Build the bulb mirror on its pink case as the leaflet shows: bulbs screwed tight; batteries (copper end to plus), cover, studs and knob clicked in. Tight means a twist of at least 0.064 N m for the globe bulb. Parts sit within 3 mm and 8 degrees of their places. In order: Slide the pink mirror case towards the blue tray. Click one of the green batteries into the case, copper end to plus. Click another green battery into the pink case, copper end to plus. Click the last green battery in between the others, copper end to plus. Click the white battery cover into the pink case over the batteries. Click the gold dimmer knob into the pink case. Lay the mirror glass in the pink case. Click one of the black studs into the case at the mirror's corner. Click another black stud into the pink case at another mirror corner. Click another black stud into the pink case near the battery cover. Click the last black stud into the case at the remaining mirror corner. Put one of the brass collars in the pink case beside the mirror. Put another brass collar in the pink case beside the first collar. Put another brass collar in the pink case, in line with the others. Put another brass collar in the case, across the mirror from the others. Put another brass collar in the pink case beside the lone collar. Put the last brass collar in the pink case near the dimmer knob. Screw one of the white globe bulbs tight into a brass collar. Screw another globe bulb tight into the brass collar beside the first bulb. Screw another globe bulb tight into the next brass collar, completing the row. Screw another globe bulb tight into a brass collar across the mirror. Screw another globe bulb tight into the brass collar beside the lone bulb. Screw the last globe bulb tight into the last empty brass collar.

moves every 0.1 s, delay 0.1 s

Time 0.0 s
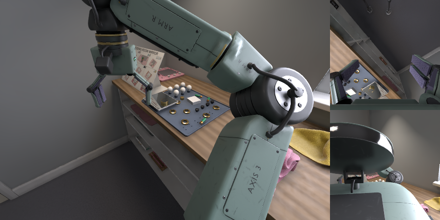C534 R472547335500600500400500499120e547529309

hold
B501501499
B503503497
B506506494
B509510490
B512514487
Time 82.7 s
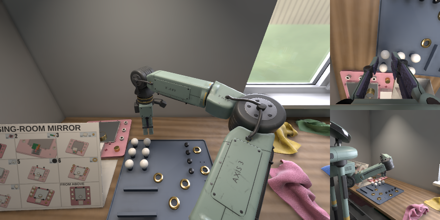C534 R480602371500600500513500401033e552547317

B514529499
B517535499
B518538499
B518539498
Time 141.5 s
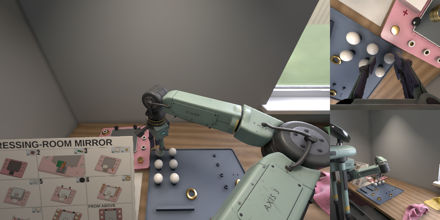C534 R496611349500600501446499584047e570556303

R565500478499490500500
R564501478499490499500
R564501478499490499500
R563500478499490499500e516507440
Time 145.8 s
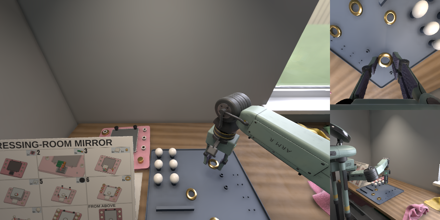C534 R541609334501600500428501570038e587556260

R436501520500507501500
R436501519500507501500e479481555
R435500519500507501500e476489558
R435500518501507501500e474503561
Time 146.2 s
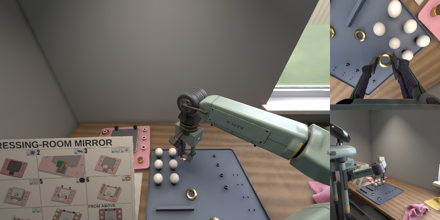C534 R518609341501600499434501576038e581550278

R436501517501507501500
R435501516501507501500e463498555
R435500515500507500500e459506556
R435500514500507500500e455507552
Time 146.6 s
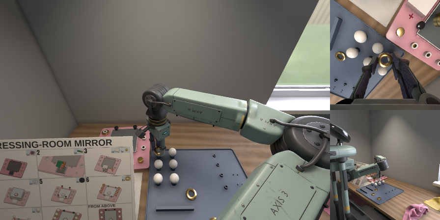C534 R487609348501600500444501583038e564550308

R435501512500507501500
R434500511501507501500
R433499511501507501500
R433500511501507500500
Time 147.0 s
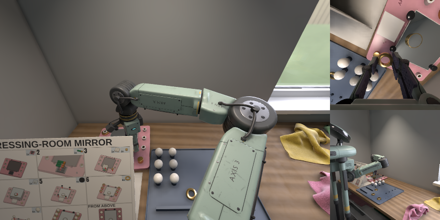C534 R464609353500600499451501587038e548550321

R433502510501507500500
R435503510501507501500
R440508509501507501500
R448515509501506501500
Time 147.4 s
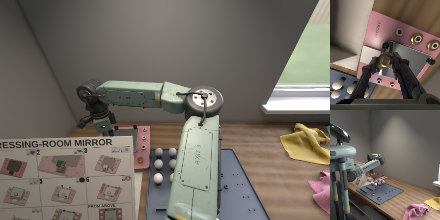C534 R433610357501600499462501592038e516549334

R464523507501504501500
R477526504
R491518503
hold
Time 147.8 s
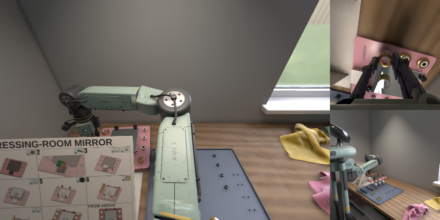C534 R420617359501600499466501594038e507553337

hold
R501500500
hold
hold
hold
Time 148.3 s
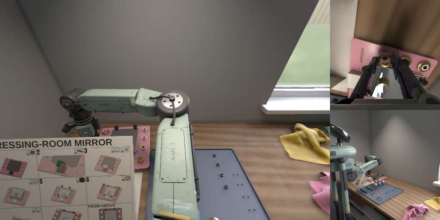C534 R419619359500600500466500594038e507554337

R501506500
R501511500
R500513500
R500512500
R500510500
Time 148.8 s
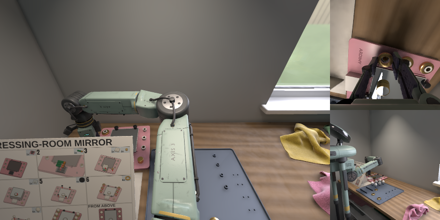C534 R419623359500600500466500594038e507556338

R500508500
hold
hold
R500501500500500500510
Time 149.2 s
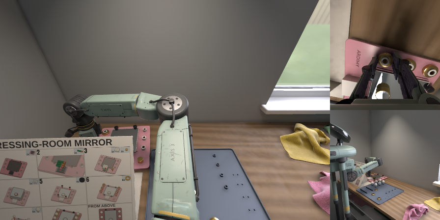C534 R419626359500600500466500594038e507557338

R500501500500500500509
hold
hold
hold
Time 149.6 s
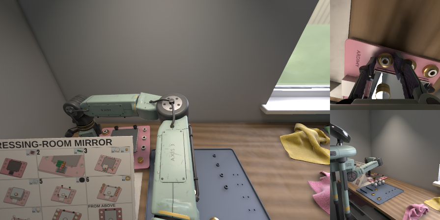C534 R419626359500600500466500594047e507557338

hold
R501486500
R503472500
R512457499
R523453497
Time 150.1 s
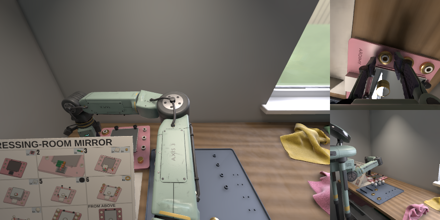C534 R420619359500600500466500594047e509552336

R538459495e536489491
R550470493e547499490
R560483493e555502486
R562493492
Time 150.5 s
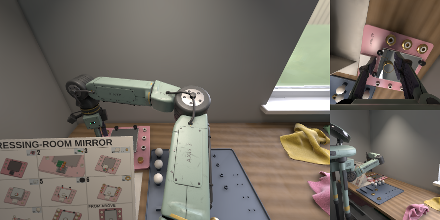C534 R434604357499600501466499594047e521549333

R563499492
R565501492
R565501492
R564501492
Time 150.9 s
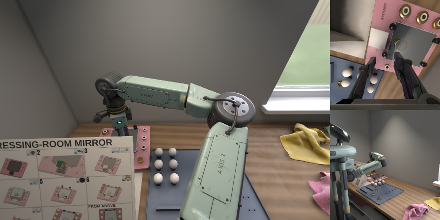C534 R460602354499600501466499594047e545550324

R563501492
R565501492e544502456
R562500492e539501455
R560500492
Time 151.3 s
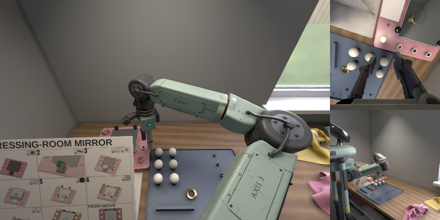C534 R486602351499600500466499594047e565553308

R550500493
R538501495
R521501498
R508501499
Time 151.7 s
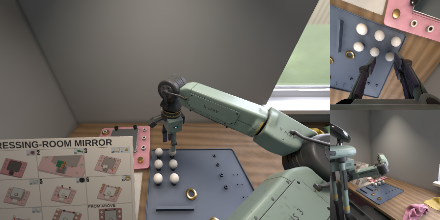C534 R507602348499600500466500594047e577556292

hold
hold
hold
B494506493
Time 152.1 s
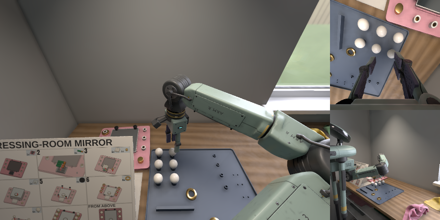C534 R509602348500600500466500594047e578556291

B484515481
B473525468
B466532460
R500499500 B464534458
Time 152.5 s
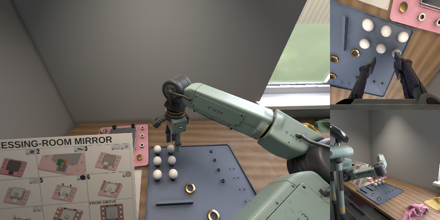C534 R509602348500600500466500594047e577556288

B467532460
B475524469
B486514482
hold
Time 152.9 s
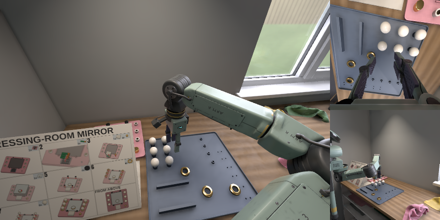C534 R509602348500600500466500594047e578556291

hold
hold
hold
hold
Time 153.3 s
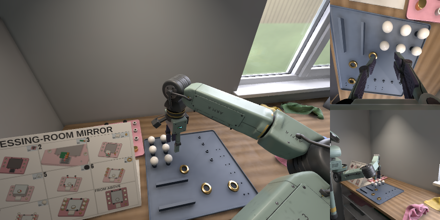C534 R509602348500600500466500594047e578556291

hold
R510509492500488500503
R520518483500476500500
R527528478500466500500e520526469
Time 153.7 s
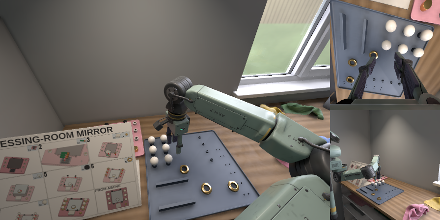C534 R513606345500600500451500587050e581560287

R527533477500462500500e518517463
R518533484500475500500e512514473
R510530490e507514485
R504519497500498500500e503508494
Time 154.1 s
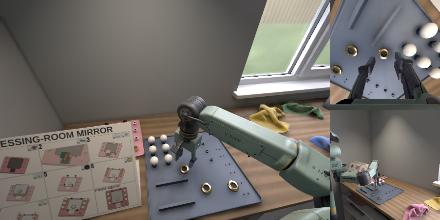C534 R521619338500600500424500565050e586568276

R501507499e501502498
hold
hold
hold
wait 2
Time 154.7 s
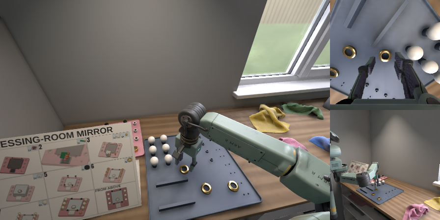C534 R521621338500600500423500564050e587568276

R500511500
R499521501
R499522501
R500514500500500500480
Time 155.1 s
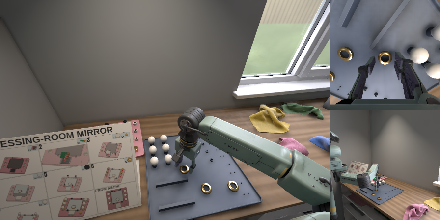C534 R521627338500600500423500564050e587570276

hold
R500502500
hold
hold
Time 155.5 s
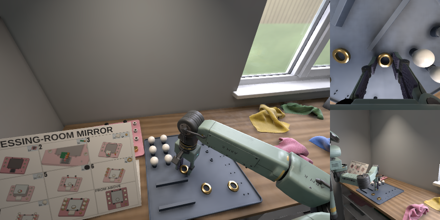C534 R521629338500600500423500564038e587572276

hold
hold
hold
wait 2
R500489500
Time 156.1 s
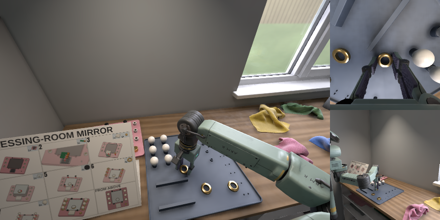C534 R521629338500600500423500564038e587572276

R499476501500501500500
R494464507500504500500
R487459514500506500500
R475463527499509500500
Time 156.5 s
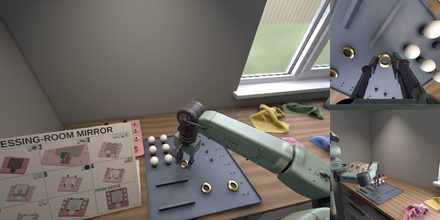C534 R519616341500600500427500568038e585565280

R465474538499510500500
R458485546500510500500
R456493548501509500500
R455498549501508500500
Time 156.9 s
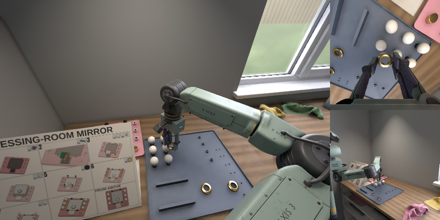C534 R505608356500600499436501577038e576558296

R455500548501508500500
R455501548501508500500
R456501548502508500500
R456501549502508500500
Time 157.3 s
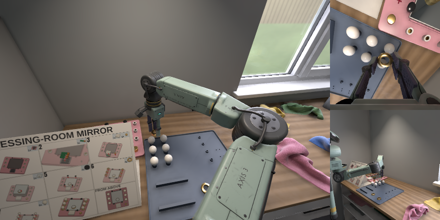C534 R484608378500600499446501584038e552556321

R456501549502508500500
R456502548501508500500
R456505548501508500500
R460511545502508500500
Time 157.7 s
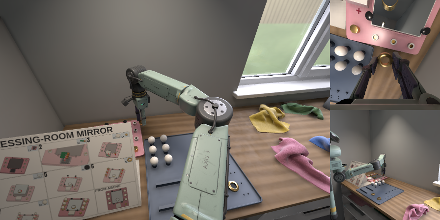C534 R465608398500600498456502590038e527558334

R466517539502507500500
R477523527502504500500
R486526517
R495519508
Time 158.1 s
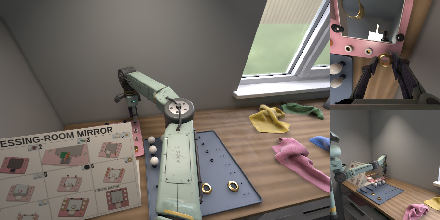C534 R455615409500600499462501593038e511562339

R499508503
hold
hold
hold
